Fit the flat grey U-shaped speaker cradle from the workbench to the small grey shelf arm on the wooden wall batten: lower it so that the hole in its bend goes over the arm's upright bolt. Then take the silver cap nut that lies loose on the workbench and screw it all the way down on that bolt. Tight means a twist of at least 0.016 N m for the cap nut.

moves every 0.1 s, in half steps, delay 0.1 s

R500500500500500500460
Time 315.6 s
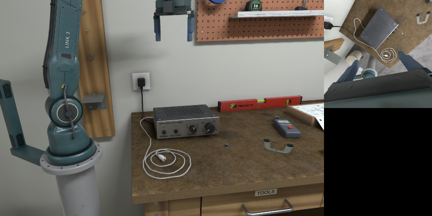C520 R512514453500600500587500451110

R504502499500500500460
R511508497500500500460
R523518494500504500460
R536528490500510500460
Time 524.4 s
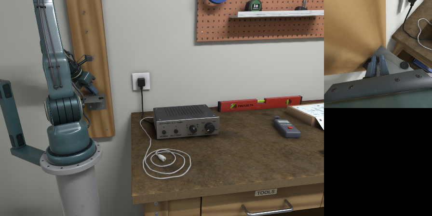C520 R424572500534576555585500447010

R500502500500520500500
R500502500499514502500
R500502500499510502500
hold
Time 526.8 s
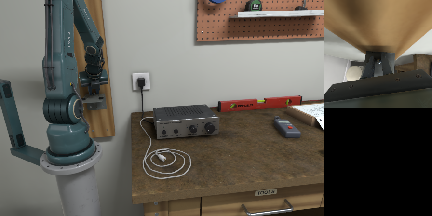C520 R422572500471577557589500545020

R495500496502432501500
R497500497502442501500
R499500497500458500500
R499500497500478500500
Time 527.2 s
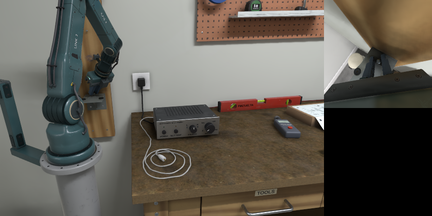C520 R421572499450577540563500578020

R500500500500492500500
hold
hold
hold
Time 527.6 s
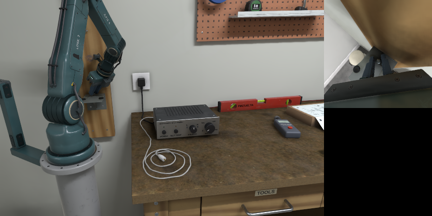C520 R421572499447577537557500582020

R500500500500500500481
hold
hold
hold
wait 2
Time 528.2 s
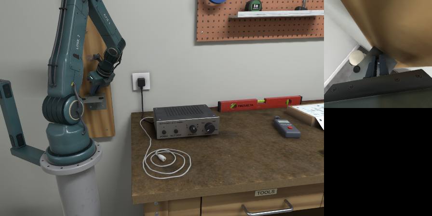C520 R421572499447577537557500582009

R500500500500504500500
R500500500500512500500
R500500500500520500500
R499500502500528500500
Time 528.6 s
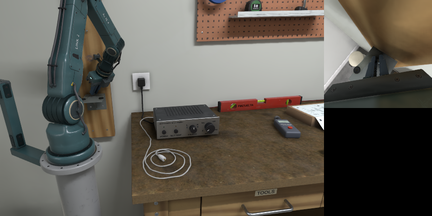C520 R421572499449577540562500579009

R499500502500534500500
R499500502500536500500
R501500503500538500500
R501500503499538502500
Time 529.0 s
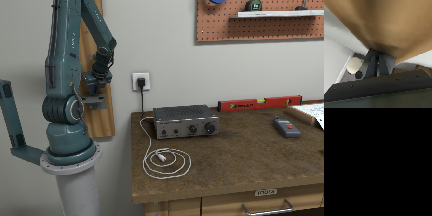C520 R422572500460577551579500562009

R501500503499540502500
R502500501500540500500
R502502501500538500500
R502502501498538499500
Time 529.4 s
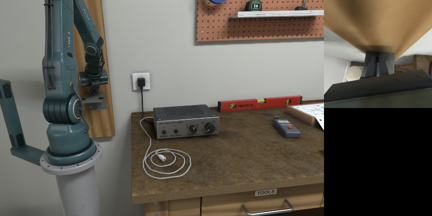C520 R422572500476576560593500537009

R502502501497538501500
R502502501499540502500
R502502501500540500500
R502502501500540500500
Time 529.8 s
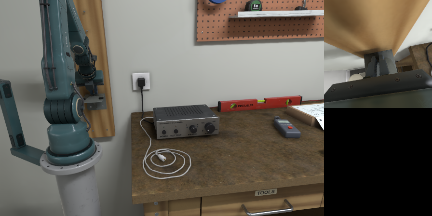C520 R423572500493577564599500511009

R502502501499538502500
R502502501499538502500
R502502501500540500500
R503502499500540500500
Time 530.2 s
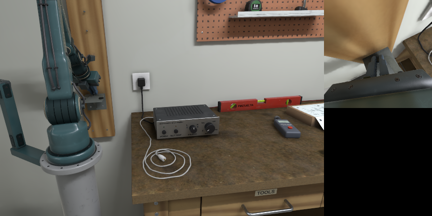C520 R423572500511577563599500484009

R503500499499540502500
R503500499499542502500
R500500500500498500500
hold
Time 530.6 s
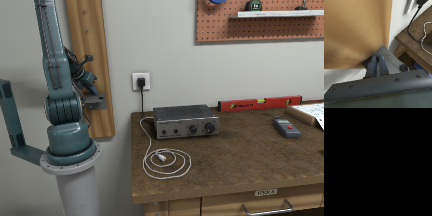C520 R423572500527577558591499458009

hold
hold
hold
R500500500500504500500
R502500501500508500500
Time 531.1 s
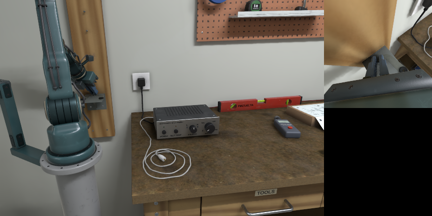C520 R423572500521576561595500468009

R502500501500512500500
R502500501500512500500
R502500501500512500500
R500502500500510500500
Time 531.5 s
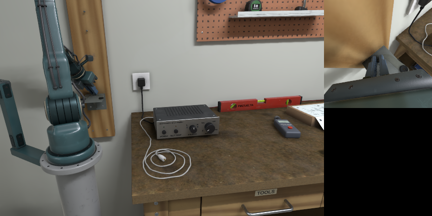C520 R423572500524576560593500462009

hold
hold
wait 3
R500500500499502502531
hold
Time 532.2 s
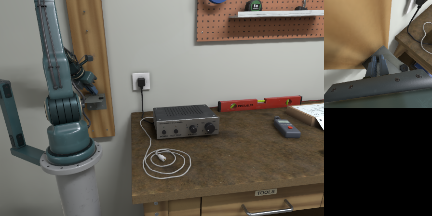C520 R424572500526576559591500459009

hold
hold
hold
hold
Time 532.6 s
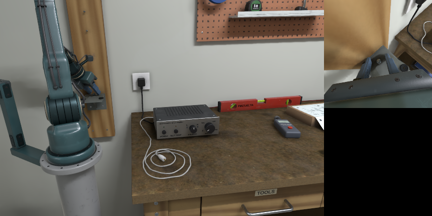C520 R424572500526577559591500459040

R500498500
R499494496
R495484488
R492474479500498500500
R491464468497498503500
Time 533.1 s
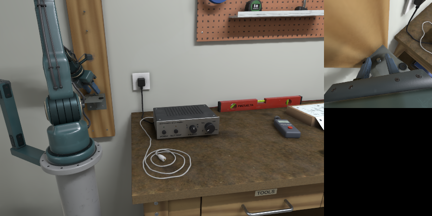C520 R423570498526577559591501459040

R491458455490500505500
R490454445483500507500
R491456441479500508500
R492462445481500507500
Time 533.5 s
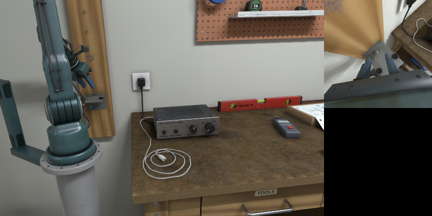C520 R421561489523582552591501459040

R493472454484500505500
R496480465489500503500
R499486477
R498492487497500501500
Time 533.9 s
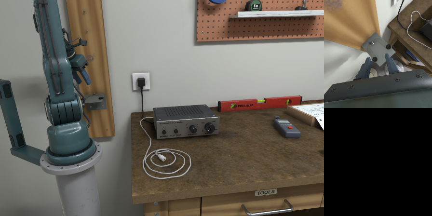C520 R420556480520588544591500459040

hold
hold
hold
hold
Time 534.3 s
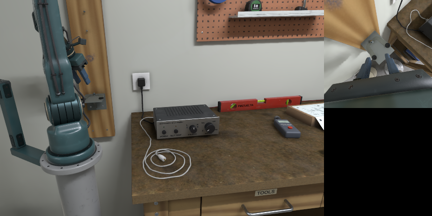C520 R420555479520588543591500459040

hold
hold
hold
hold
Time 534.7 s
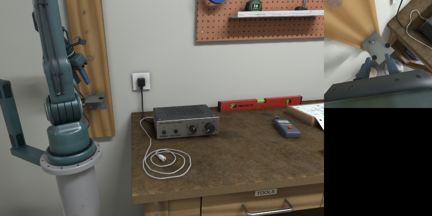C520 R420555479520588543591500459040

hold
hold
hold
hold
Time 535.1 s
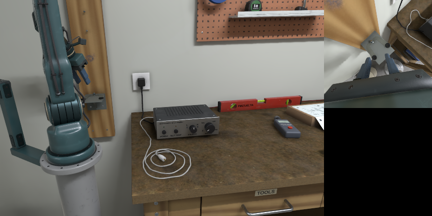C520 R420555479520588543591500459040

done
